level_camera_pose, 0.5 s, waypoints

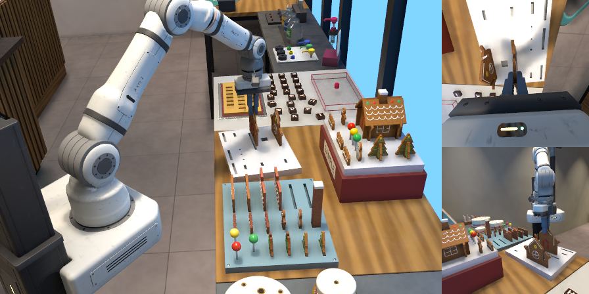R 64 745 1386, 0 100 -1, -99 0 -16, 6. Base. Camera 874, -3 54 84, 100 6 0
R516686596500600499401500484006 B500500500

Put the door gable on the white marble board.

R515689598500600500401500484000
